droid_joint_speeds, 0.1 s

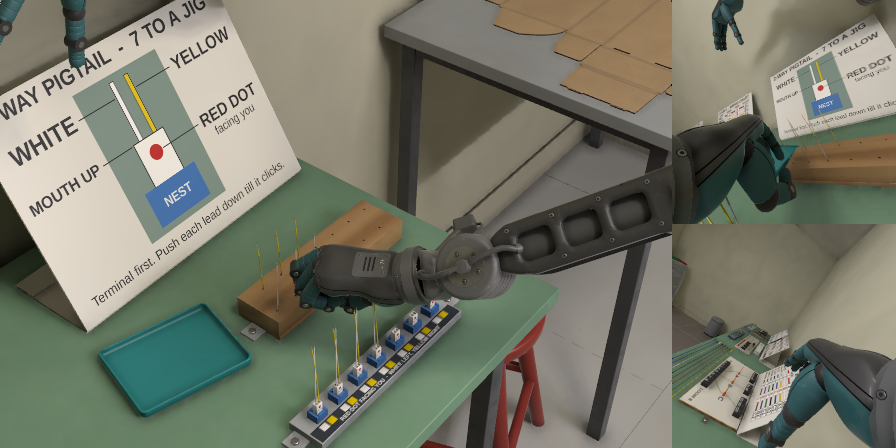R joints 8 7 -26 129 -8 -75 19, 517 -79 404, 40 7 -91, 90 16 41, 96, tips 15 -12 123, 21 106 124, 4 106 125, -13 107 122. L joints -14 44 -45 100 -24 10 53, 296 92 64, 19 -46 -87, -64 61 -47, 6, tips 18 -32 106, 18 -62 108, 7 -44 74, -10 -40 66. Torso joints 544. Base. Camera 830 818 941, -47 -61 -64, -79 62 -1

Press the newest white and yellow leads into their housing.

[-0.01, 0.00, 0.00, 0.01, 0.00, 0.00, 0.00, 0.00, 0.000, 0.000, 0.000, 0.000, 0.000, 0.000, 0.000, 0.000, 0.000, 0.000, 0.000, 0.000, -0.01, -0.05, 0.02, -0.08, 0.00, 0.06, -0.03, 0.93, 0.000, 0.000, 0.000, 0.000, 0.000, 0.000, 0.000, 0.000, 0.000, 0.000, 0.000, 0.000, 0.000, 0.000, 0.000, 0.00]
